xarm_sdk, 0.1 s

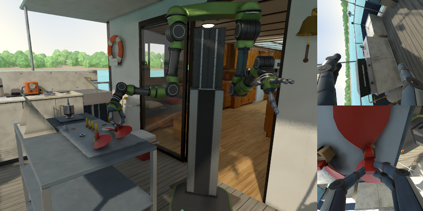R 356 -527 102, 20 28 -94, -82 58 0, 13, tips 0 -16 145, 12 17 147, -12 11 146. L 495 313 332, 91 20 -37, -36 -8 -93, 126, tips 0 75 145, 12 -74 147, -12 -74 147. Base. Camera 1421 -12 456, -95 -23 -20, -24 97 0
right.set_servo_cartesian([356.1, -527.1, 102.4, 179.8, 20.2, -125.2])
right.set_gripper_position(85)
right.move_thumb(0.0, -15.9, 145.0)
right.move_index(11.5, 16.6, 146.9)
right.move_middle(-11.5, 11.1, 146.0)
left.set_servo_cartesian([495.1, 312.9, 331.7, -111.5, 0.1, -77.5])
left.set_gripper_position(850)
left.move_thumb(0.0, 75.2, 145.4)
left.move_index(11.5, -74.0, 146.6)
left.move_middle(-11.5, -74.0, 146.6)
base.move(0.0, 0.0, 0.0)

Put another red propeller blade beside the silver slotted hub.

right.set_servo_cartesian([356.6, -527.2, 128.0, 179.9, 20.6, -125.2])
right.set_gripper_position(0)
right.move_thumb(0.0, -4.7, 140.6)
right.move_index(11.5, 4.2, 142.5)
right.move_middle(-11.5, 3.3, 142.9)
left.set_servo_cartesian([495.1, 312.8, 331.5, -111.6, 0.1, -77.5])
left.move_index(11.5, -74.1, 146.5)
left.move_middle(-11.5, -74.1, 146.5)
